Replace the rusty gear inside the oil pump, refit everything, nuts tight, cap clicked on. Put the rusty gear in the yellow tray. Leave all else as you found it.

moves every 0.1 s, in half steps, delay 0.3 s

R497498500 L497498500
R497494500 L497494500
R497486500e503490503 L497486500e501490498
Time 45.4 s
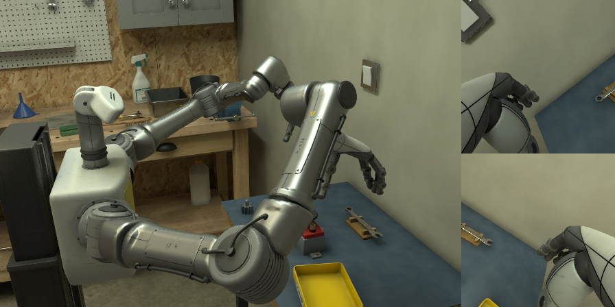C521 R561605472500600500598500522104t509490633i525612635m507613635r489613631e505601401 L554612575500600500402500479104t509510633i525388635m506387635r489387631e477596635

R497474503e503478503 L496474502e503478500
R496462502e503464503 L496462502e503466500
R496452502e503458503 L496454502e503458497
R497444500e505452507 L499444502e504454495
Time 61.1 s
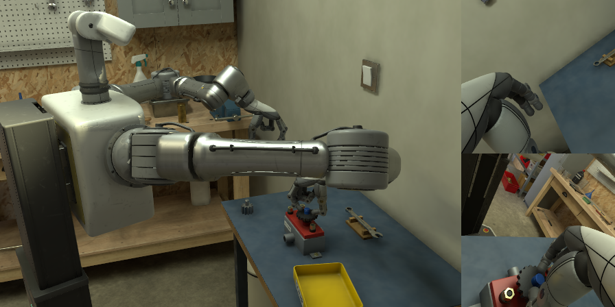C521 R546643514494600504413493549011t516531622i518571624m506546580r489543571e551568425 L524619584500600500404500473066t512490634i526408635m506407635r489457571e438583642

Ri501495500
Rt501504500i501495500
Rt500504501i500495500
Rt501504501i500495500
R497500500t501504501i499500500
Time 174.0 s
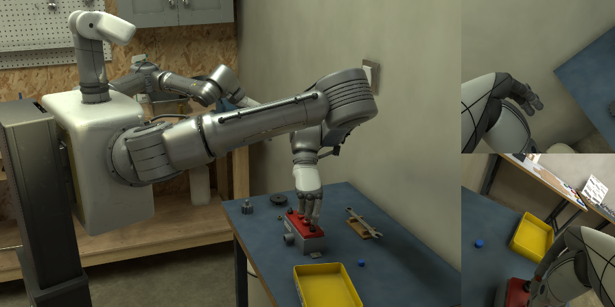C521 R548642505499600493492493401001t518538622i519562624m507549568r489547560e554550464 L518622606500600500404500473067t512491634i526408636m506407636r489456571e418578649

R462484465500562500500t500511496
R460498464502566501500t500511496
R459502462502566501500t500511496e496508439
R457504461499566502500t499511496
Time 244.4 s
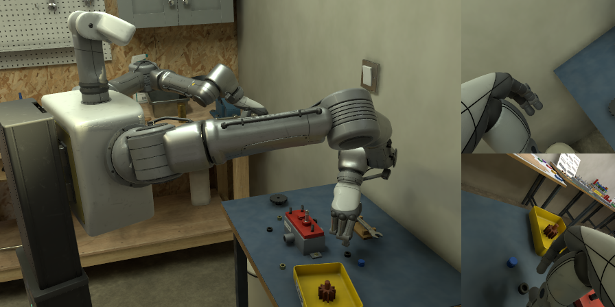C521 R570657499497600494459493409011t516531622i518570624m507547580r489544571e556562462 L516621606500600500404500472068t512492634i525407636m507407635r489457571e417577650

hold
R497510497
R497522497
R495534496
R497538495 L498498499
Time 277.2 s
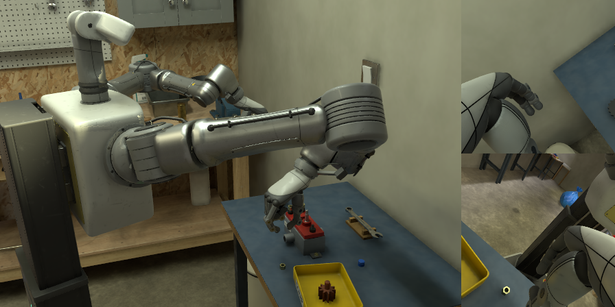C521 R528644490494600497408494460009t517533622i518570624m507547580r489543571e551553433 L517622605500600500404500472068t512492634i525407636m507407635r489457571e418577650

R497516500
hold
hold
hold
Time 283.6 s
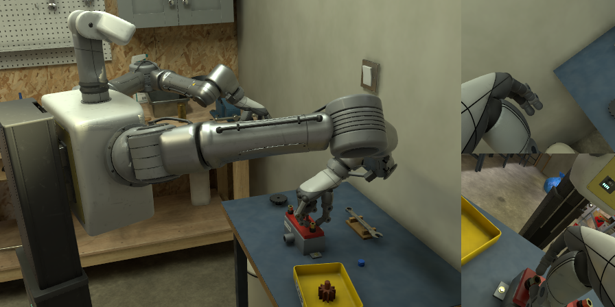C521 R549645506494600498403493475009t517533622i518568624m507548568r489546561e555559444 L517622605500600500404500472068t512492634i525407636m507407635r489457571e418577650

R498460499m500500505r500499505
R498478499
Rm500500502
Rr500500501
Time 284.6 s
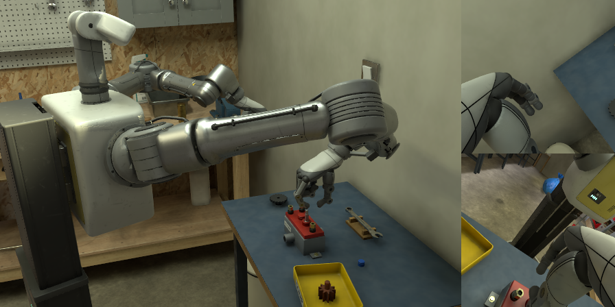C521 R549634505493600498403493475010t517532622i518569624m507547580r489544571e553553442 L517622605500600500404500472068t512492634i525407636m507407635r489457571e418577650

Rt494465510i499532509
Rt495468503i501525502
Rt497481499i501515498
Rt499491498
Ri500506498
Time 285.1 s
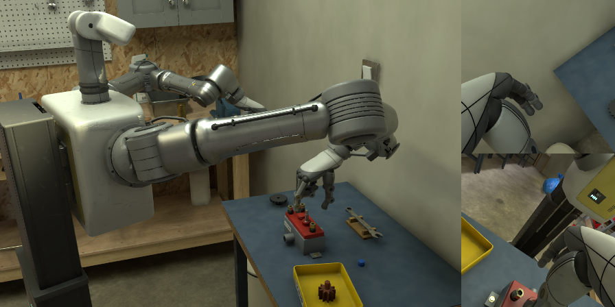C521 R549634505493600498403493475055t511504635i516602637m507547580r489544571e553553442 L517622606500600500404500472068t512492634i525407636m507407635r489457571e418577650

hold
R498498499500494500500t501505500i500498500
R498498499500484500500t502509501i500495500
R497498500501466498500t502511501i500493500
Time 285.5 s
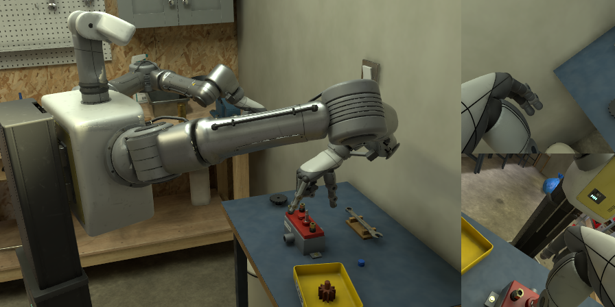C521 R549634505493600498403493475072t509490633i516609635m507547580r489544571e553553442 L517622606500600500404500472068t512492634i525407636m507407635r489457571e418577650

R497498500503446497500t502510500i500495498
R497498500504426495500t502510500i500496498
R497498500504412495500t502510500i500496499
R496498499502410494500t502510500i500493500e499480551
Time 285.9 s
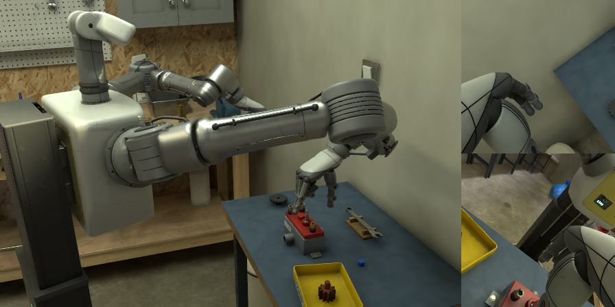C521 R549634505494600498409494459057t510500634i517600637m507547580r489544571e553552447 L517622605500600500404500472068t512492634i525407636m507407635r489457571e418577650

R496498499502416494500t502511500i500490500
R497504497501434496500t502510500i500490500
R498510499501458498500t502509500i500490500
R500512497501480498500t501507500i499490500
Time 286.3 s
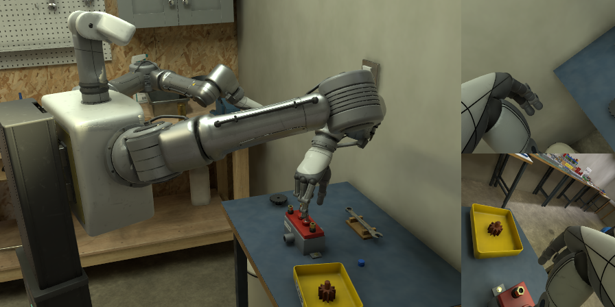C521 R549634505498600499448498414040t512513634i517593635m507547580r489544571e553549455 L517622606500600500404500472068t512492634i525407636m507407635r489457571e418577650

Rt501506500i500489500
Rt501507500i500489500
R497498500500500500500t501507500i500495500
Rt500502500i500495500
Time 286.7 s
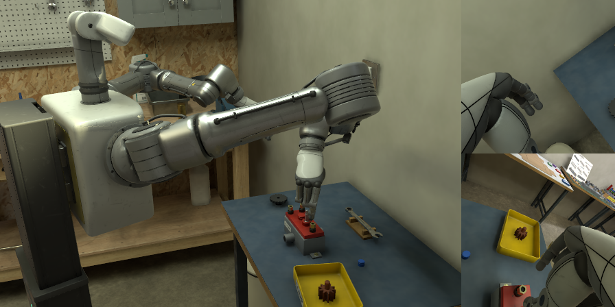C521 R549636505500600500473500404023t514524634i516579635m507547580r489544571e553548456 L517622606500600500404500472068t512492634i525407636m507407635r489457571e418577650

R498498499t500502500
Rt500502499i500495499r500500499
Rt500500501i500499500r500499500
Rt499500500i500499500r500500501
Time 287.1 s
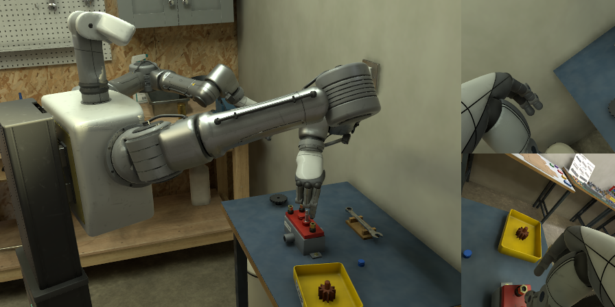C521 R549636505500600500474500404013t515530634i517571636m507547580r489544571e553548456 L517622606500600500404500472068t512492634i525407636m507407635r489457571e418577650

Rt500504499i500495499m500500499r500500499
Rt500502500i500499500m500500501r500501500
Rt500500501i500502500m500500501
Rt500498501r500500501
hold
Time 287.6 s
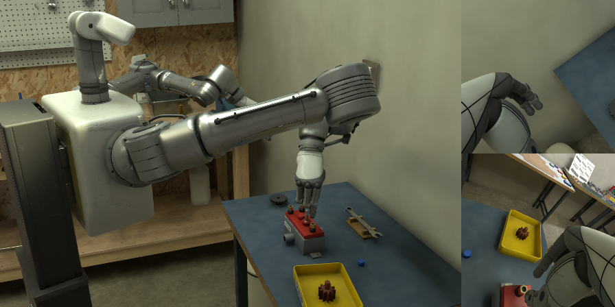C521 R549636505500600500473500404009t516532634i517567635m507547580r489543571e553548456 L517622606500600500404500472068t512492634i525407636m507407635r489457571e418577650

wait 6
R497498497
hold
hold
hold
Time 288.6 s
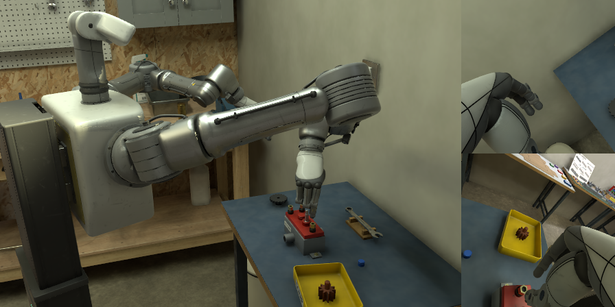C521 R549636505500600500473500404010t515532635i517569635m507547581r489544572e553548456 L517622606500600500404500472068t512492634i525407636m507407635r489457571e418577650

R498512499500496500500
R498524499500492500500
R498536499500490500500
R500540497500492500500
R498536496500494500500
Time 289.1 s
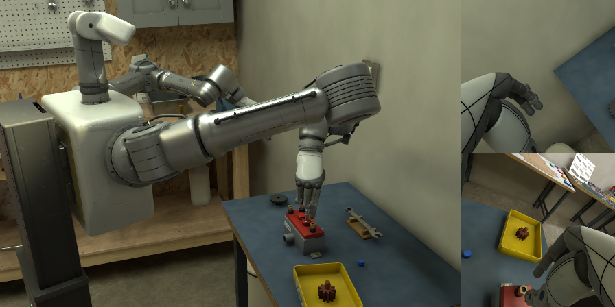C521 R549637505500600500475500403010t515532635i517569635m507547581r489544572e553550457 L517622606500600500404500472068t512492634i525407636m507407635r489457571e418577650

R497526497t501503500e503510515
Rt501506500i500497501e501504511
R497500500500502500500t501506500
R498498499t501505500i500495500
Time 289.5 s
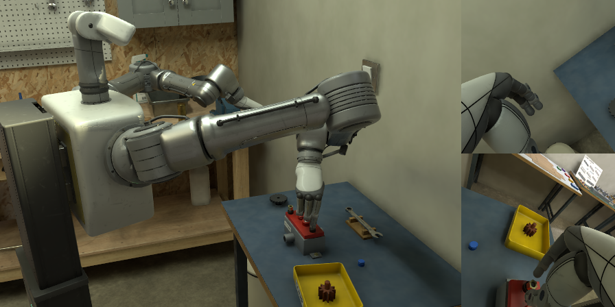C521 R549645504500600500480500402010t515532635i517569635m507547581r489544572e554553459 L517622606500600500404500472068t512492634i525407636m507407635r489457571e418577650

Rt500501500i500493500
Ri501493500
Rt500502499i500496499
Rt501510497i501493497m500500499r500500499
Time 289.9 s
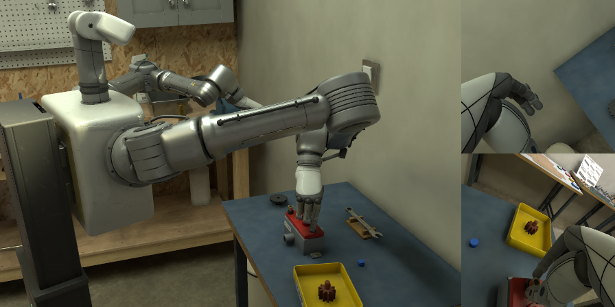C521 R549646505500600500480500402004t516537635i517566636m507547581r489544572e554553459 L517622606500600500404500472068t512492634i525407636m507407635r489457571e418577650

Rt502517495i502487495m500500496r500500497
Rt502520493i503483493
Rt502519493m500500497r500500497
R498498499501506498500t502519494i503483493m500500497r500500497
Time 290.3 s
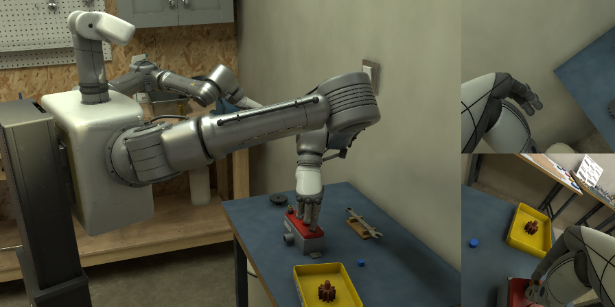C521 R549646505499600500480500402001t516537634i517562636m507547580r489544571e554553459 L517622606500600500404500472068t512492634i525407636m507407635r489457571e418577650

R498498499501540498500t502518494m500500497r500500497
R498498499500576500500t502518494m500500497r500500497
R500498497500594500500t502518494m500500497r500501497
R500498497500598500500t502518494m500500497r500501497e502520454
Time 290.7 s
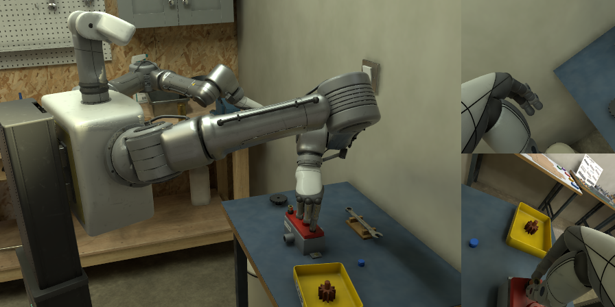C521 R549646505500600500475500403000t517538634i517562636m507548575r489544567e555554458 L517622606500600500404500472068t512492634i525407636m507407635r489457571e418577650

R498498499500600500500t502518494m500500497r500501497
R498498499501600498500t502518494m500500497
R500498497503600500500t502518494m500500497r500501498e490508428
R498498496503598500500t502518494m500501497
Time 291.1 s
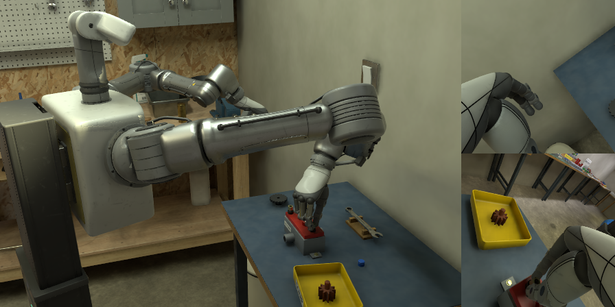C521 R549646505500600499427500432000t517538634i517562636m507548572r489544563e555557452 L517622606500600500404500472068t512492634i525407636m507407635r489457571e418577650

R498498496503598500500t502518494r500502499
R497498497503600500500t502518494
R497498497502600501500t502518494
R498498496502594501500t501514495i502487495
